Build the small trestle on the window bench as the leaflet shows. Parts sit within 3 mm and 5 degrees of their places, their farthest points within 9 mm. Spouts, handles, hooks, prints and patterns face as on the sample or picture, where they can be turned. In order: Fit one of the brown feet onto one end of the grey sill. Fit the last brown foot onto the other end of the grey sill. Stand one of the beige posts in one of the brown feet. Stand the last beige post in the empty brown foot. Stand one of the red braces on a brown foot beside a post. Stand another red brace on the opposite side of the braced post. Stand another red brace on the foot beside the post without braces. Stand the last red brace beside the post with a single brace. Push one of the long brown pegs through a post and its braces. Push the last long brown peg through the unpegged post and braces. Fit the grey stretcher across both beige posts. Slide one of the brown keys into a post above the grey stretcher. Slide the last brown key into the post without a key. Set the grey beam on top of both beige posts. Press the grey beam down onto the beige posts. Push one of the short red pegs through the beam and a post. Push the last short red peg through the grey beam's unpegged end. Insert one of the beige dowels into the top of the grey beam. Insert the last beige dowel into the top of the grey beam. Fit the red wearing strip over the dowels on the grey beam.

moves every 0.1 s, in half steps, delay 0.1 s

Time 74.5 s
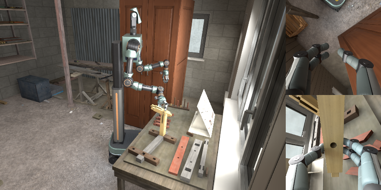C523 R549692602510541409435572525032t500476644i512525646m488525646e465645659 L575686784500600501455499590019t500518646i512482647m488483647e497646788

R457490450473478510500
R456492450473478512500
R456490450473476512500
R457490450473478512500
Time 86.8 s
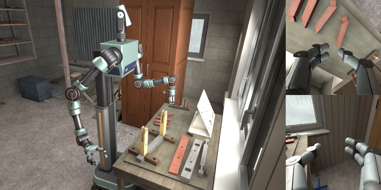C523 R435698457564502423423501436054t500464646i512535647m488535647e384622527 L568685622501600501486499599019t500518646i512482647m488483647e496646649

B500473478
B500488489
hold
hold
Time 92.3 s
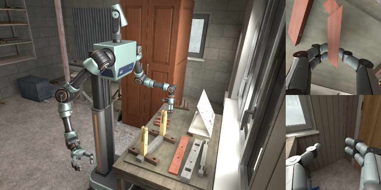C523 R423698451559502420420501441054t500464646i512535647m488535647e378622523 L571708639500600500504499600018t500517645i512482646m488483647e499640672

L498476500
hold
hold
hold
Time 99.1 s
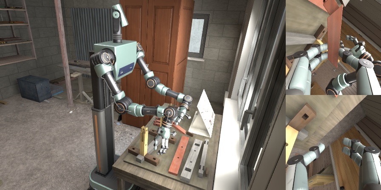C523 R530683468473592473534483408039t500471645i512528646m488528647e473635518 L563676526452544424531427439018t500517645i512482646m488483647e525628611

R547500545515530481500
R547498545517528481500
R547496547517528481500
R547494547517530483500 Lt500471485i500524489m500526488
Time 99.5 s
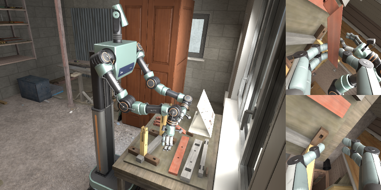C523 R540683478482598489511491401039t500471645i512528646m488528647e478632518 L563676526452544424531427439018t500517645i512482646m488483647e525628611

R549490549519530485500
R547490551521530487500
R547486553521530487500
R545484551521528489500
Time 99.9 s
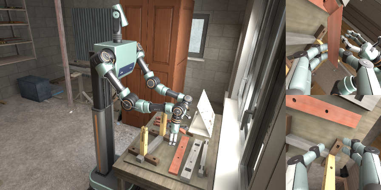C523 R551681490491599507488506401039t500471645i512528646m488528647e483628517 L563676526452544424531427439018t500517645i512482646m488483647e525628611

R545482551523528491500
R545480553526530492500
R543476553526528494500
R541472556526528494500
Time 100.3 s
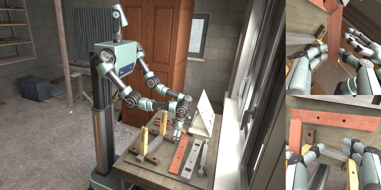C523 R562677501500597526468525408039t500471645i512528646m488528647e488624517 L563676526452544424531427439018t500517645i512482646m488483647e525628611

R537472554526526496500
R535472550526522498500
R529474542522518499500
R518482529514514499500
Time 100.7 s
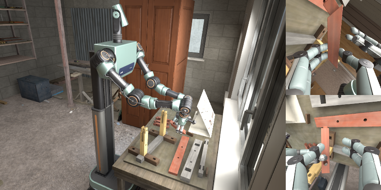C523 R570672512507590542454541421039t500471645i512528646m488528647e491620517 L563676526452544424531427439018t500517645i512482646m488483647e525628611

R507490516
R500494506502502500500
hold
hold
hold
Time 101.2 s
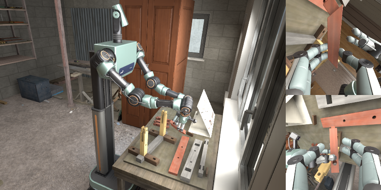C523 R572671514509589545451543424039t500471645i512528646m488528647e492620517 L563676526452544424531427439018t500517645i512482646m488483647e525628611

hold
R496498500 L496496502
hold
L494496502
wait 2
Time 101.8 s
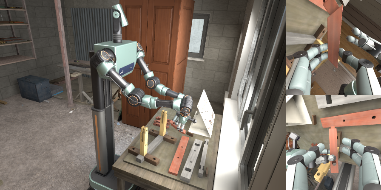C523 R571671514509589545451543424039t500471645i512528646m488528647e492620517 L562675526452544424531427439018t500517645i512482646m488483647e524629611

hold
R499514512500498500500
R501532520498496502500
R501536522
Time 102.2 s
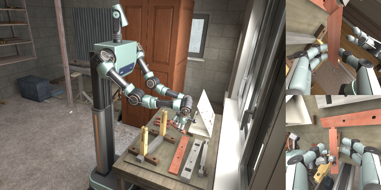C523 R572673515508589545452543423039t500471645i512528646m488528647e492620518 L562675526452544424531427439018t500517645i512482646m488483647e524629611

R503532520t500504500i500496500m500496500
R501528518t500505500m500495500
R499524514t500505500i500496500m500495500
R496514508t500505500i500496500m500495500
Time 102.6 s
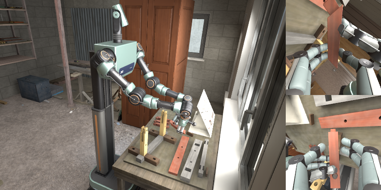C523 R573680519507589544452542423034t500474645i512525646m488525647e493619519 L562675526452544424531427439018t500517645i512482646m488483647e524629611

Rt500505500i500496500m500495500
Rt500505500i500496500m500495500
Rt500505500i500496500m500495500
Rt500505500i500496500m500495500
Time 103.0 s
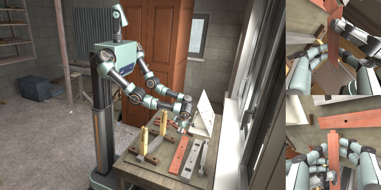C523 R573682520507589544452542423022t500481645i512520646m488519647e493619520 L562675526452544424531427439018t500517645i512482646m488483647e524629611

Rt500499500i500496500m500500499
Rt500506498i500497499m500495498
Rt500518492i500488496m500486495
Rt500529485i500480491m500478491
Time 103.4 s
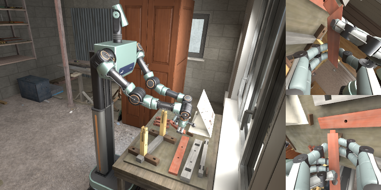C523 R573682520507589544452542423019t500482645i512518646m488518646e493620520 L562675526452544424531427439018t500517645i512482646m488483647e524629611

Rt500530483i500477490m500475489
Lt500478490i500519492m500520492
Rt500529484 L498498502t500492497i500507498m500507498
Lt500501500i500499500m500499500
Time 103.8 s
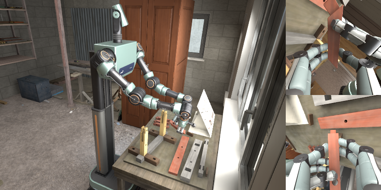C523 R573682520507589544452542423017t500484645i512518646m488517646e493619520 L562675526452544424531427439019t500518645i512482646m488483647e524629611

Lt500502500i500498500m500498500
Lt500502500i500497500m500497500
Lt500503500i500496500m500496500
Lt500508500i500492500m500492500
Li500494500
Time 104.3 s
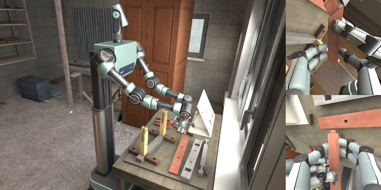C523 R572682520507589544452542423017t500484645i512518646m488517646e493620520 L562675526452544424531427439030t500523646i512477646m488477647e524629611

Li500496500
hold
L498496504i500499500
L507488518
L518478535
